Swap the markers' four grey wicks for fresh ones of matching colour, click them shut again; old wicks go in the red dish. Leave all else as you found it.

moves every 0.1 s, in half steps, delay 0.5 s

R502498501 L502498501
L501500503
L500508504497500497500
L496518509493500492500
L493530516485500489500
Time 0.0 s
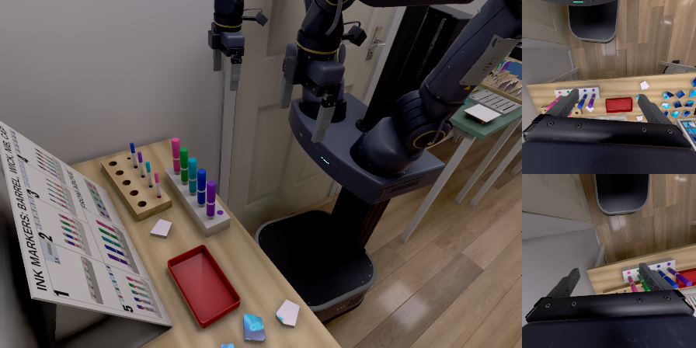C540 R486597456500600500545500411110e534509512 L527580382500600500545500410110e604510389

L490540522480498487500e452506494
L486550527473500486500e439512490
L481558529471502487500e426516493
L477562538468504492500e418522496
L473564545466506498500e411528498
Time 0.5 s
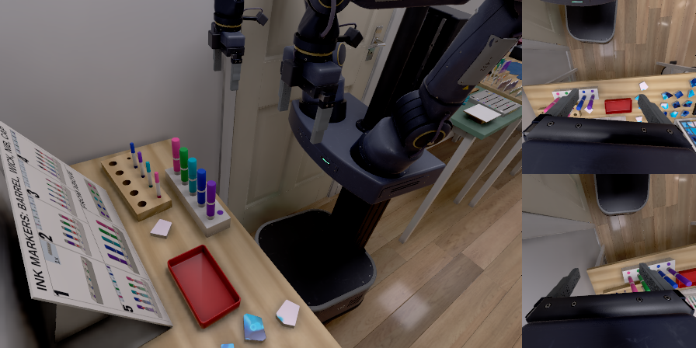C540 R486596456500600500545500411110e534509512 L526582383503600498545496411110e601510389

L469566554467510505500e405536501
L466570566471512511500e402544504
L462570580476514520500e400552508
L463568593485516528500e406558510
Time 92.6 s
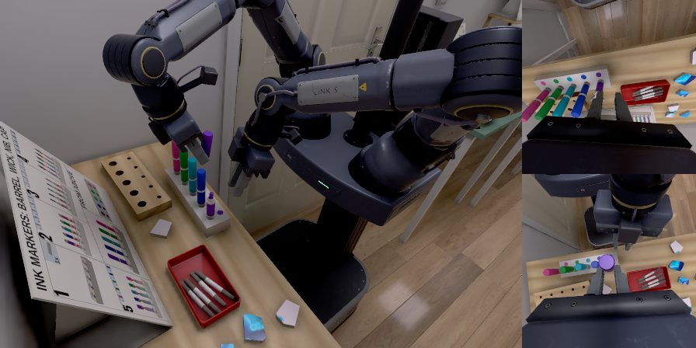C540 R482607380540589524551500414019e497534432 L500625379472595490534501406025e574533344

hold
hold
hold
hold
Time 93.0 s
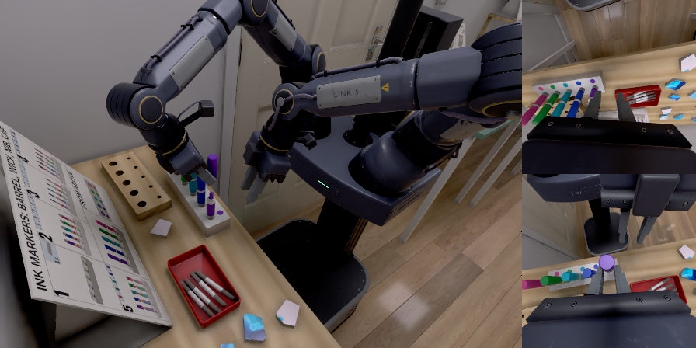C540 R485619381547584528550501413019e494540428 L506625377471595490534501406028e579531344

L501500503499500502500
hold
hold
hold
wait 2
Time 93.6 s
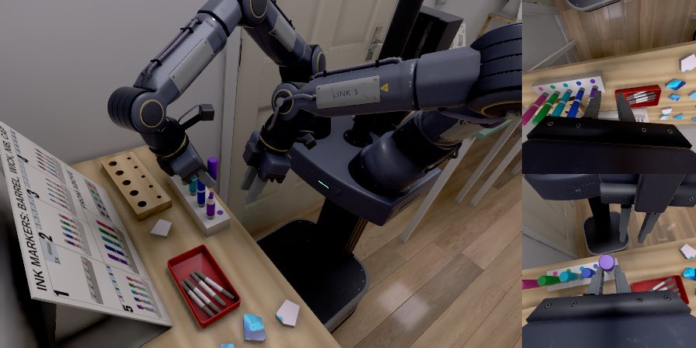C540 R485620381547584527550501413019e494540428 L506625377471595490534500406028e579531344

L499498502
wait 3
R500518500
R499540497
R501550498
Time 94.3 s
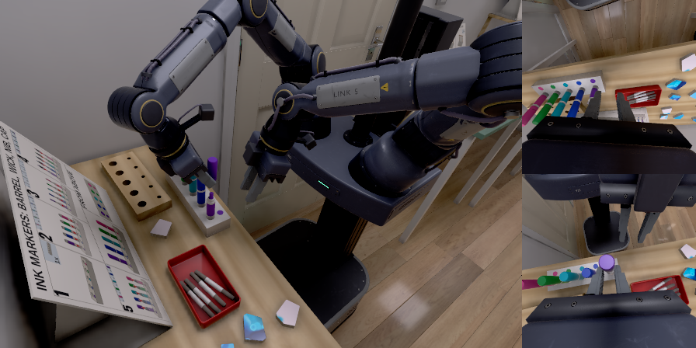C540 R485620381547584527550501413019e494540428 L506626378471595490534500406028e579531344

R500548500
R501538503
R501530503
R501522503
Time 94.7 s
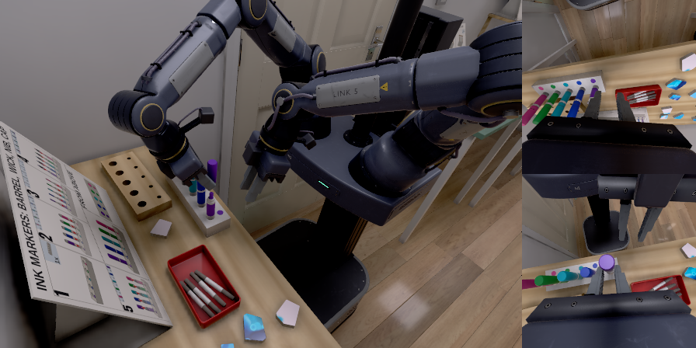C540 R485623380547584527550501413019e493541427 L506625378471595490534500406028e578531344

R502516501
R502508501
hold
hold
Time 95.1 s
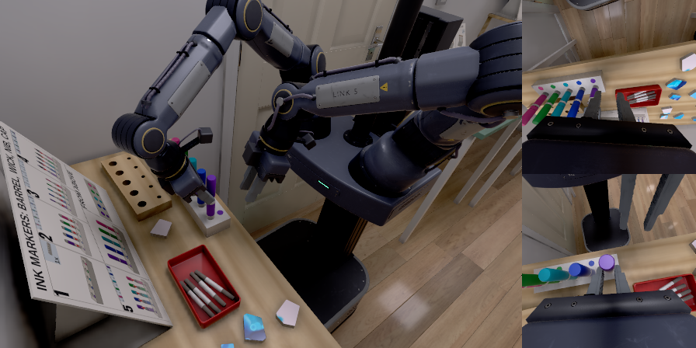C540 R485633380547584528550501413019e492546424 L506626378471595490534500406028e578531344

R502484501
R502462501
R501444503
R501440503
